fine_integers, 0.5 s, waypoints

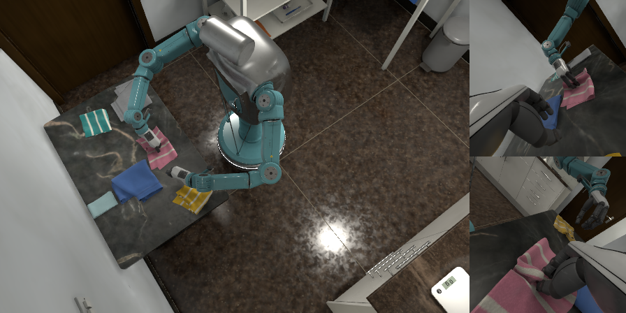R 581 -33 769, 0 -1 -100, -5 100 -1, 2, tips 15 33 125, 22 48 125, 4 50 125. L 587 192 852, 17 -29 -94, -47 82 -34, 31, tips 15 -24 125, 21 -69 126, 4 -70 125. Base. Camera 637 798 2409, -19 -31 -93, -81 58 -3
58089,-3272,76899,757,-31391,83,164,1459,3250,12500,2231,4797,12489,420,5032,12514,58662,19151,85190,-7755,29072,-5037,3052,1510,-2398,12469,2118,-6944,12559,386,-6957,12515,0,0,0

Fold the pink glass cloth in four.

57966,-3177,79801,710,-31370,-88,0,1566,4650,12104,2062,4035,12237,466,4721,12345,58619,19119,85252,-7991,28992,-5017,3106,1496,-2416,12468,2115,-6949,12557,388,-6963,12511,24,56,1
